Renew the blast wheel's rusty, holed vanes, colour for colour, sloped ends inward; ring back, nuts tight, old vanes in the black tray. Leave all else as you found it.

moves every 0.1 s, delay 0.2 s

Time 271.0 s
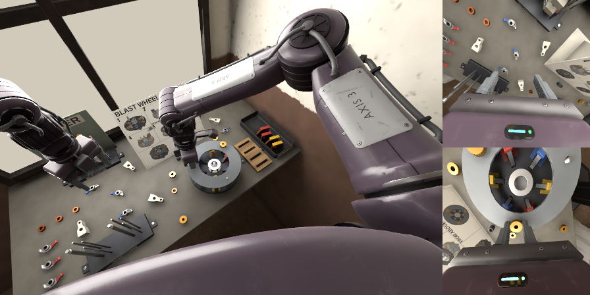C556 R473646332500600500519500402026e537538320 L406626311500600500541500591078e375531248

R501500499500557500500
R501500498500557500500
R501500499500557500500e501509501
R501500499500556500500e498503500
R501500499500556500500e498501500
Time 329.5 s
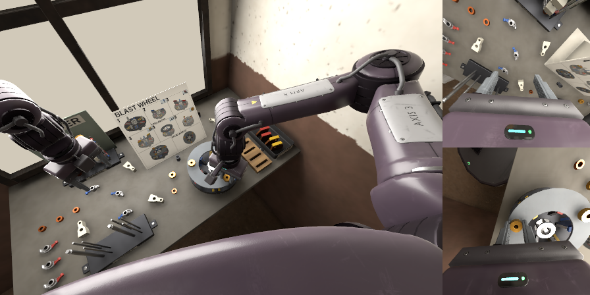C556 R505647318500600500419499558025e574551321 L405627311500600500541500591078e375531248

R501500498500556500500e497500501
R501500498500557500500
R501500498500557500500e498499501
R501500499499557500500e497497501
R501499499500493500500e499500501
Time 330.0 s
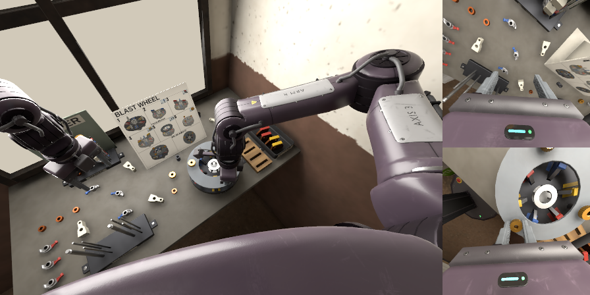C556 R505647318500600501523499597026e573550321 L405627311500600500541500591078e375531248

hold
hold
hold
hold
R500499499500514500500
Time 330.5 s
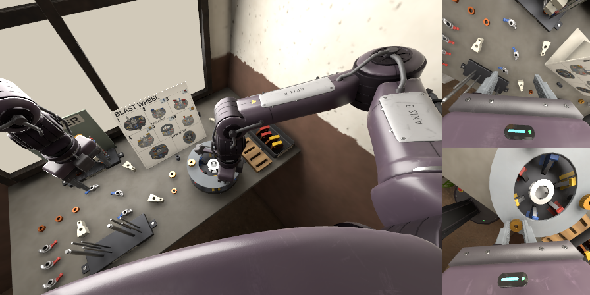C556 R505646318500600500517500599025e573550321 L405626311500600500541500591078e375531248

R500499499500530501500e499498501
R500499499500540501500
R500499499500543500500e500503500 Le501499503
R501499498500537500500
R500499498500528500500
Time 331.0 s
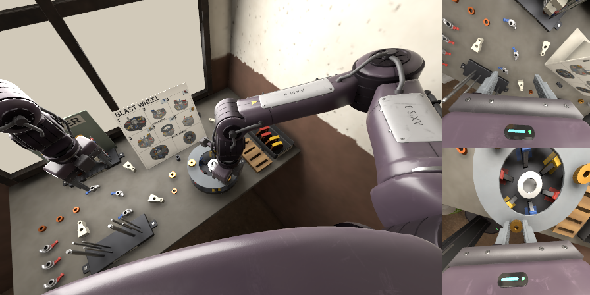C556 R505647318500600500564500577026e573551321 L405627311500600500541500591078e375531248

R501499498500517500500
hold
hold
R500499499500500501534
hold
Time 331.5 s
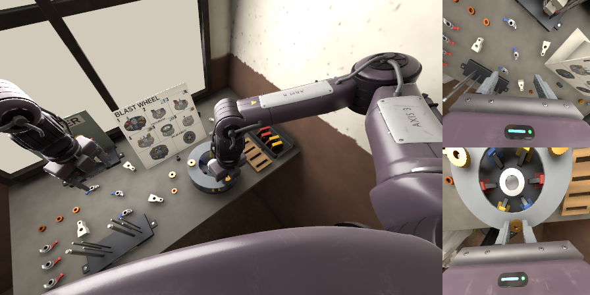C556 R505647318500600501582500557026e574552321 L405627311500600500541500591078e375531248

hold
hold
hold
hold
hold
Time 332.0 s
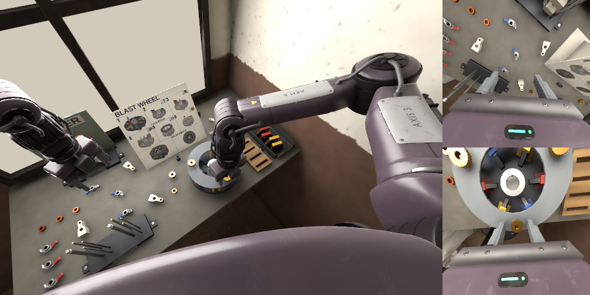C556 R505647318499600501582500557054e574552321 L405627311500600500541500591078e375531248

hold
R501497499
R501483499e498481501 Le501501503
R502466499e500466499
R507453500e505453494
R516450501e514450487
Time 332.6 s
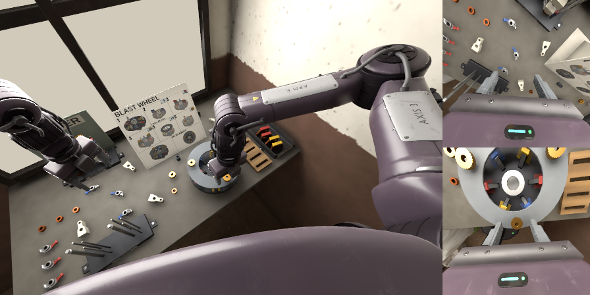C556 R505639317499600501582500557060e574545320 L405627311500600500541500591078e375532248

R535467504e533469481
R552486506
R559497508
R558500508
R545500505
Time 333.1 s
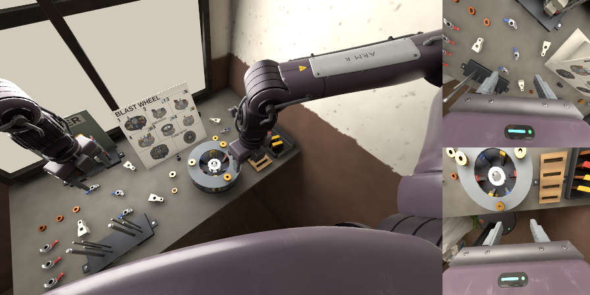C556 R525624321499600501582501557060e595532309 L406627311500600500541500591078e375531249

R530500502
R514500501
R504500500
hold
hold
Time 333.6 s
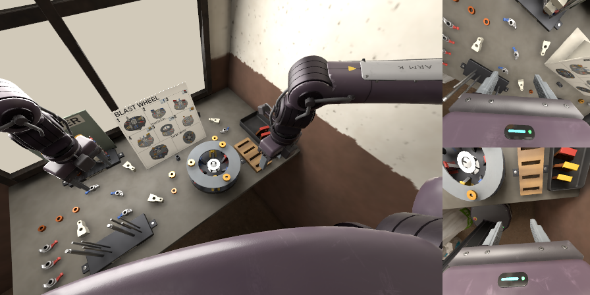C556 R539625323499600501582501557060e607535300 L405627311500600500541500591078e375532249

hold
hold
hold
hold
hold
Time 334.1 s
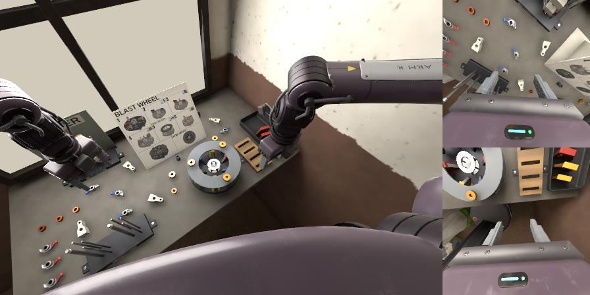C556 R539625322499600501582500557060e607535300 L405627311500600500541500591078e375532249

hold
hold
hold
hold
hold
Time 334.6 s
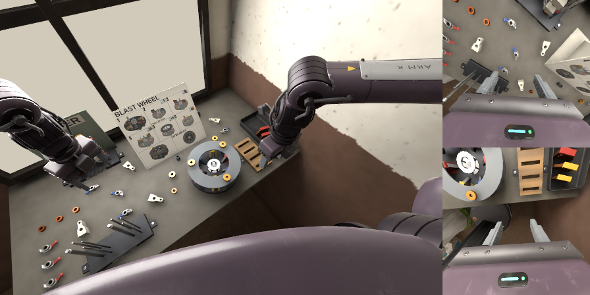C556 R539625322499600501582500557060e607535300 L405627311500600500541500591078e375532248

done
